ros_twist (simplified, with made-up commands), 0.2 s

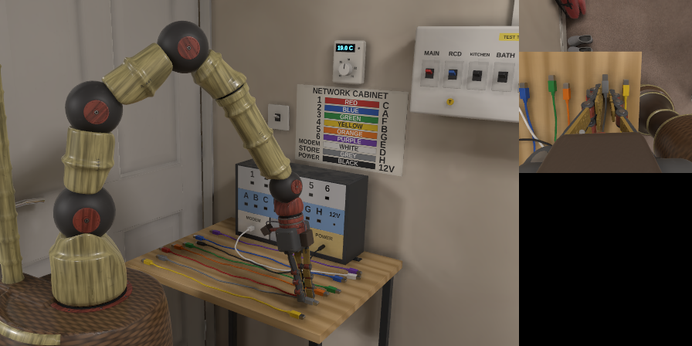R 404 -351 44, -1 -20 -98, -100 4 0, 13. Camera -710 -880 678, 83 49 -25, 51 -86 1

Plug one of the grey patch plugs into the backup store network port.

twist: {linear: {x: 0.010, y: 0.048, z: 0.090}, angular: {x: 0.00, y: 0.00, z: 0.46}}
gripper: {position: 0.000}
